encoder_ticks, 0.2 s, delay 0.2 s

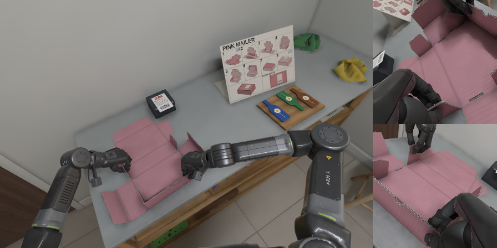R joints 104 59 -98 124 65 -50 60, 479 -137 805, -8 25 -97, 95 32 0, 0, tips 17 38 124, 25 53 126, 6 49 122, -10 43 56, -22 42 51. L joints 97 23 -82 58 111 -68 -54, 640 73 809, 2 0 -100, -12 99 0, 0, tips 14 -40 124, 22 -52 125, 3 -53 125, -10 -40 64, -21 -39 58. Torso joints 154. Base. Camera 164 -11 1561, 56 -26 -78, -50 -86 -8
3230,2725,929,3461,2782,1484,2733,0,17,38,124,25,53,126,6,49,122,-10,43,56,-22,42,51,3150,2313,1112,2713,3316,1277,1435,0,14,-40,124,22,-52,125,3,-53,125,-10,-40,64,-21,-39,58,154,0,0,2048

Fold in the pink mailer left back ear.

3223,2722,923,3459,2774,1486,2733,0,16,57,117,21,40,121,6,46,120,-10,43,56,-21,41,51,3161,2425,1070,2992,3130,1459,1566,0,20,-73,107,19,-34,117,5,-38,116,-10,-40,59,-20,-39,55,153,0,0,2048
